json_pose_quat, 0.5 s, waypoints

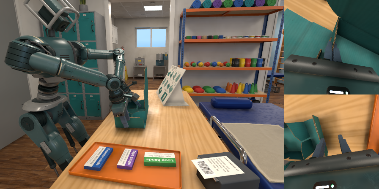R 511 -266 71, 21 28 -94, 2 -96 -29, 40. L 528 96 35, 65 17 -74, 26 -97 0, 2. Base. Camera 656 -975 386, -10 96 -25, 100 10 -1
{"right": {"position": [0.511, -0.266, 0.071], "rotation": [0.144, -0.984, 0.008, -0.106], "gripper": 0.040}, "left": {"position": [0.528, 0.096, 0.035], "rotation": [0.046, -0.925, -0.122, -0.357], "gripper": 0.002}, "base": [0.000, 0.000, 0.000]}

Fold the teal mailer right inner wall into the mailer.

{"right": {"position": [0.512, -0.202, 0.101], "rotation": [0.273, -0.956, 0.018, -0.103], "gripper": 0.067}, "left": {"position": [0.530, 0.097, 0.021], "rotation": [0.046, -0.928, -0.119, -0.351], "gripper": 0.004}}
